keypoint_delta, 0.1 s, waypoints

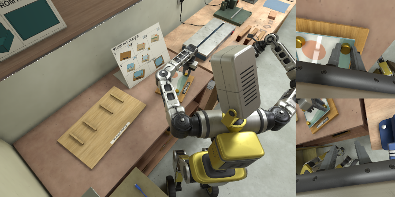R 557 822 885, -58 81 5, 58 37 73, 43. L 264 968 912, 0 100 0, 85 0 -53, 24. Base. Camera 1030, 0 81 58, 100 0 0

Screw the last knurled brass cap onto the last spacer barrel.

R500500501500499498501500498 L500499500512500514489500487 B500500500
